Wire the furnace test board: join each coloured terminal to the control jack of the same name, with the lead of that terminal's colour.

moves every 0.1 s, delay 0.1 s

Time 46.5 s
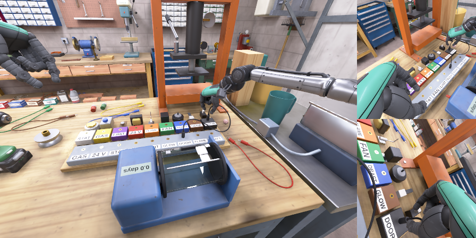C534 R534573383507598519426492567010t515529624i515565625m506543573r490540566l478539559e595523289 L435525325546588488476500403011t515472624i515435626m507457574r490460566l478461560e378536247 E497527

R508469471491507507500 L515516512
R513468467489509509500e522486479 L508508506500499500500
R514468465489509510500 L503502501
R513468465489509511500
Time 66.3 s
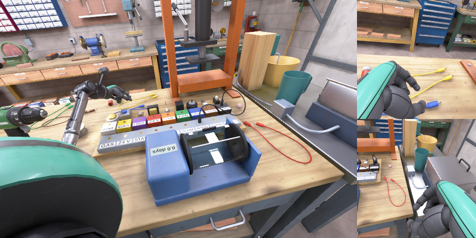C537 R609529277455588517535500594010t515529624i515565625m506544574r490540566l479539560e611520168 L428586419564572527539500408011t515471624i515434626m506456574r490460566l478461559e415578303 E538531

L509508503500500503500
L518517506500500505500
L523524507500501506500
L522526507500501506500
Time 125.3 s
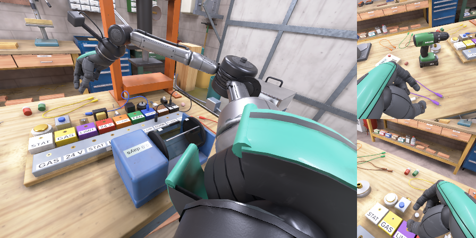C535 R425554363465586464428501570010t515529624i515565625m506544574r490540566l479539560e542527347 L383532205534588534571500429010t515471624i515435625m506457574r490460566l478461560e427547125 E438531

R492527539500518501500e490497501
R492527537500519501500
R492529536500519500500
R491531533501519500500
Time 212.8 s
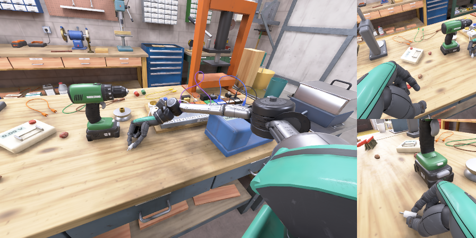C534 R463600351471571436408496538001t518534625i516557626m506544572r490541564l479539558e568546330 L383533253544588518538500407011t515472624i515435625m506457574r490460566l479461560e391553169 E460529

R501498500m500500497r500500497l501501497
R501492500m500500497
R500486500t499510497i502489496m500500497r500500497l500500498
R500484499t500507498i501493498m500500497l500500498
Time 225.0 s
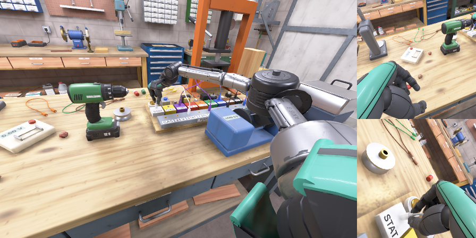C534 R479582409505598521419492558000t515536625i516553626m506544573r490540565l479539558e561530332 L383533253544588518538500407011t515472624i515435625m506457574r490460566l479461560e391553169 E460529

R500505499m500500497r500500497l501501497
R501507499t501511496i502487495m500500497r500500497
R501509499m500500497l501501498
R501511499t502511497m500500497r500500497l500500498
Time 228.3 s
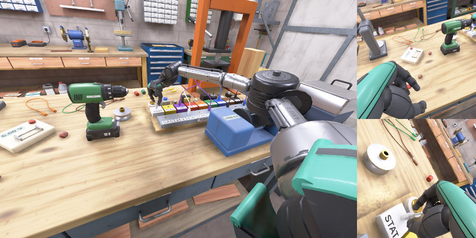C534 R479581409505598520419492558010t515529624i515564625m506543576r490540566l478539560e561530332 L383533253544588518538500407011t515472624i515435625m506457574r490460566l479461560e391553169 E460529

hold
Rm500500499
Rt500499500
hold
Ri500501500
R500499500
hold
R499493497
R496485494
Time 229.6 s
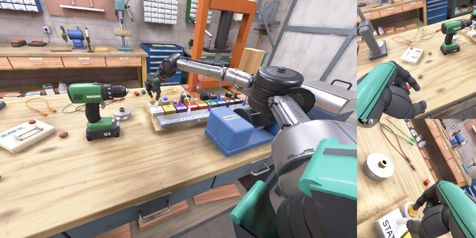C534 R477571405505598521419492558011t515528624i515565625m506543574r490540566l478539560e562526331 L383533253544588518538500407011t515472624i515435625m506457574r490460566l479461560e392553169 E460529

R507453495e504486496
R510451496e503485496
R510449496
R510449496
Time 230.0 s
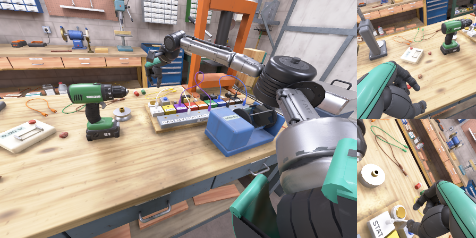C534 R480551403505598521419492558011t515528624i515565625m506543574r490540566l478539560e563520329 L383533253544588518538500407011t515472624i515435625m506457574r490460566l479461560e391553169 E460529

R510452496
R509453497
R508461498
R506471498e495487497
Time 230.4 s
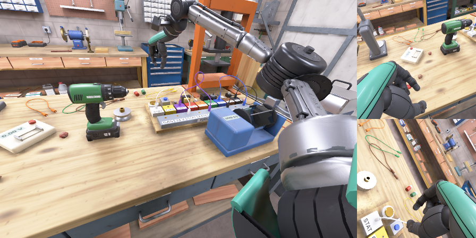C534 R484530402505598521419492558011t515528624i515565625m506543574r490540566l478539560e562514328 L383533253544588518538500407011t515472624i515435625m506457574r490460566l479461560e391553169 E460529

R504483499
hold
R500499500
hold
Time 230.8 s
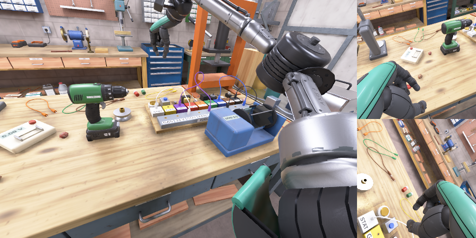C534 R485524401505598521419492558011t515528624i515565625m506543574r490540566l478539560e561512328 L383533253544588518538500407011t515472624i515435625m506457574r490460566l479461560e392553169 E460529

hold
Rt500499501i499503501
Rt500490502i499513502
Rt500475502i499527501
Rt501468499i500531498
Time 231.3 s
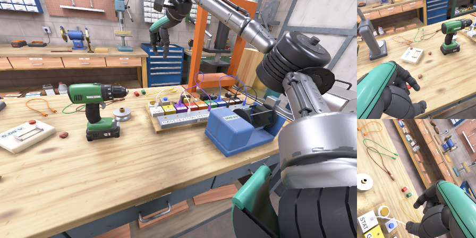C534 R485524401505598521419492558030t515517627i514580628m506543574r490540566l478539560e561512328 L383533253544588518538500407011t515472624i515435625m506457574r490460566l479461560e392553169 E460529

Rt501471496i501526496
Rt500483496
hold
hold
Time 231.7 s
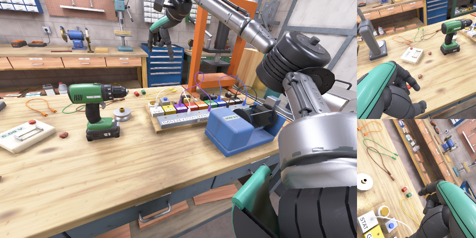C534 R485524401505598521419492558069t515490623i515605624m506543574r490540566l478539560e561512328 L383533253544588518538500407011t515472624i515435625m506457574r490460566l479461560e392553169 E460529

hold
Rt500499500
B500499503
B501498512
B503496524
B505493535
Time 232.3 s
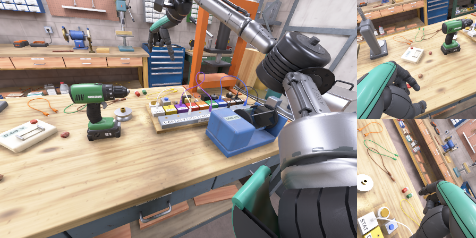C534 R485524401505598521419492558072t515487623i515605624m506543574r490540566l478539560e561512328 L383533253544588518538500407011t515472624i515435625m506457574r490460566l479461560e391553169 E460529

B506491545
B507489555
B508488563
B509487569
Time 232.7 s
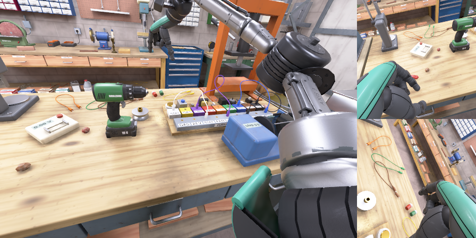C534 R485524401505598521419492558072t515487623i515605624m506543574r490540566l478539560e558512330 L383533253544588518538500407011t515472624i515435625m506457574r490460566l479461560e393553166 E460529

B510486574
B510485577
B510485578
B510485577
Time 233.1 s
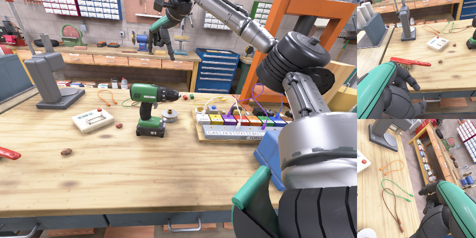C534 R485524401505598521419492558072t515488623i515605624m506543574r490540566l478539560e558512330 L383533253544588518538500407011t515472624i515435625m506457574r490460566l479461560e393553166 E460529

B510486575
B510487571
B509488564
B507489556
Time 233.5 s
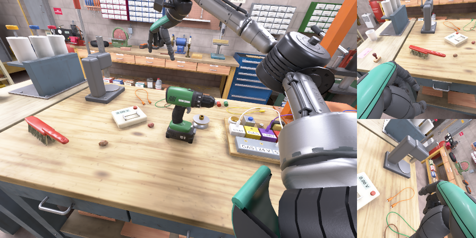C534 R485524401505598521419492558072t515488623i515605624m506543574r490540566l478539560e558512329 L383533253544588518538500407011t515472624i515435625m506457574r490460566l479461560e393553167 E461529

B506491547
B504493536
B503495525
B502497514
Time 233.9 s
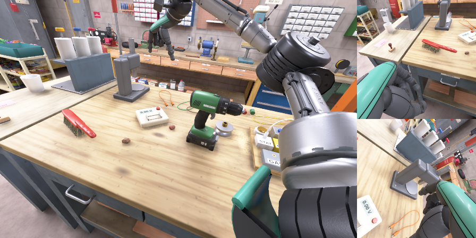C534 R485524401505598521419492558072t515488623i515605624m506543574r490540566l478539560e560512328 L383533253544588518538500407011t515472624i515435625m506457574r490460566l479461560e392553168 E461529

hold
hold
hold
hold
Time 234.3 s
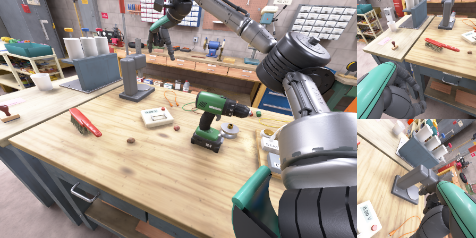C534 R485524401505598521419492558072t515488623i515605624m506543574r490540566l478539560e561512327 L383533253544588518538500407011t515472624i515435625m506457574r490460566l479461560e392553169 E460529

hold
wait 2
E493500
E471500
E439500
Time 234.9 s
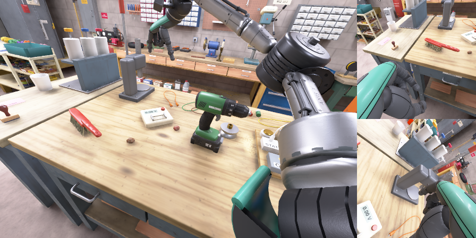C534 R483524401505598521418492557072t515488623i515605624m506543574r490540566l478539560e559512328 L383533251544588519539500408011t515472624i515435625m506457574r490460566l479461560e392553167 E460529

E407500
E387500
E384500
E401500
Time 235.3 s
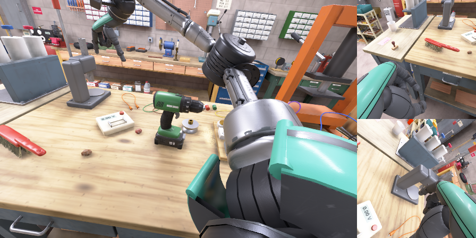C532 R419525381497598521403492522072t515488623i515605624m506543574r490540566l478539560e517513343 L382534205534588534571500429011t515472624i515435625m506457574r490460566l479461560e423554131 E438529

E433500
hold
hold
hold
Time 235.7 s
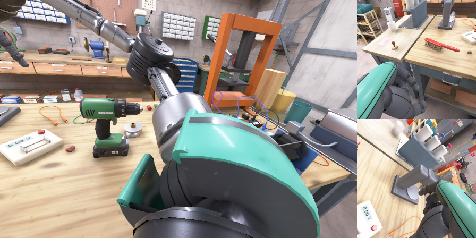C530 R378526351491598519401492493072t515488623i515605624m506543574r490540566l478539560e483513342 L394535172523588542588500453011t515472624i515435625m506457574r490460566l479461560e454555112 E421529

hold
hold
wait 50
R506505508500502500500t500509502i500490502
R513510517500505500500t500514502i499485502
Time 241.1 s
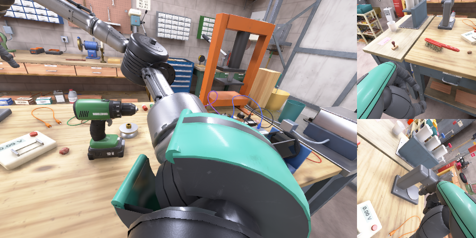C530 R377526350491598519401492493071t515488623i515605624m506543574r490540566l478539560e483514343 L394535171522588542588500453011t515472624i515435625m506457574r490460566l479461560e455555112 E421529

R520516527500508499500t500515500i499484496
R524520533500510499500t500511495i500489491
R526522536499510499500t500509489i501490484
R527523537499511499500t501511484i502490487
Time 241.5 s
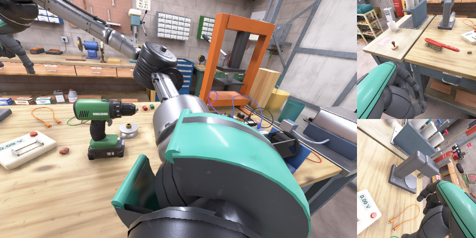C530 R386533362494598520400493505042t515506622i515584618m506543574r490540566l478539560e492520348 L394535171522588542588500453011t515472624i515435625m506457574r490460566l479461560e455555112 E420529

R527523537500511499500t501510487i502490492
R527523537500511498500t501512493i501490498
R528522537500511498500t501510498i501492500e521510506
R528523537500511499500t501510499i500495500e522509505
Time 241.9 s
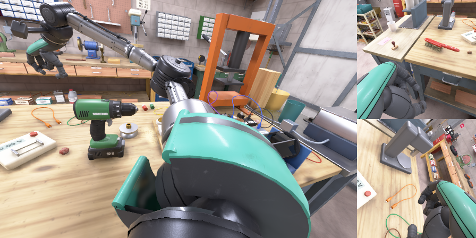C530 R398544379499598520403495522021t517520607i517570608m506543574r490540566l478539560e502525352 L394535171522588542588500453011t515472624i515435625m506457574r490460566l479461560e455555112 E420529

R527522537499511499500t500503500i500499500
R527523537499511499500t499497499i500497499m500500499r500500499l501500499
R527523537500511499500t499497500i500498500m500501500r500500501l501500500
R527523538500511499500t500502500i500498500r500500501
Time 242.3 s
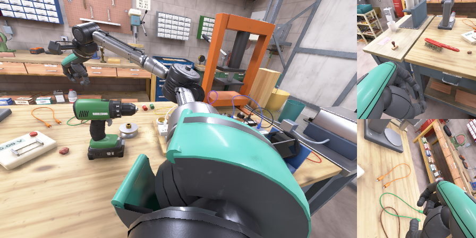C530 R410554395503598518407496538016t517524606i517567607m506543574r490540565l479539559e509530354 L394535171522588542588500453011t515472624i515435625m506457574r490460566l479461560e455555112 E421529

R527523537500511499500t501504500
R527524537500511499500t501502500
R527525536500511499500t501501499i501496499m500500499r500500499l500500499
R526527535499511499500t500501500i500499500m501500500r500501500l499500500
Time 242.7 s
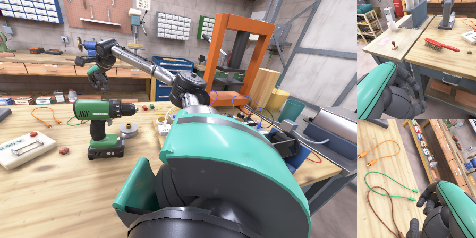C530 R420563409507598517414497551013t517527607i517566608m506544574r490540566l479539560e513533354 L394534171522588542588500453011t515472624i515435625m506457574r490460566l479461560e455555112 E420529

R524530534499511500500t500501500i500499500l500501500
R523533531500511500500t500501500i500501500m500500501l500500501
R521535528500511499500t500501500i500501500
R518535524500510499500r500499500
